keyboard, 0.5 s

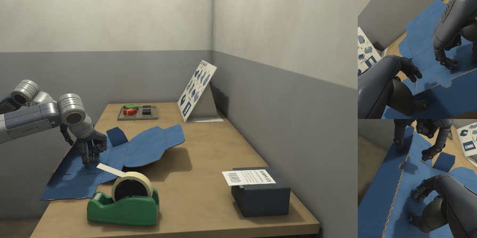R -292 405 935, 1 100 2, 12 -2 99, 30, tips 15 27 123, 24 72 125, 6 73 125, -10 41 65, -22 39 59. L -351 363 1037, 24 97 6, -94 25 -22, 44, tips 14 -15 125, 24 -74 126, 6 -74 125, -10 -40 66, -21 -39 60. Base. Camera 422, 0 27 96, 100 1 0

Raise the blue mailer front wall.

R> z8 L> d16 f12 w2 x13 thumb 1 -5 -1
